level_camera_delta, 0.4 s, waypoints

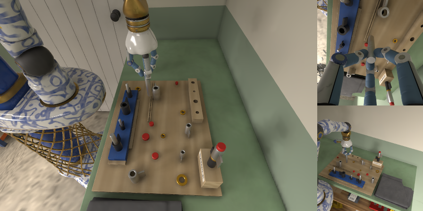R -57 330 422, 1 100 0, 98 -1 -21, 12, tips 0 -12 146, 14 8 146, -11 7 146. Base. Camera 1402, -3 76 65, 100 4 0

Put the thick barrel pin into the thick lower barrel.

R399511485500510501488t500514493i483490489m518489488 B500500500
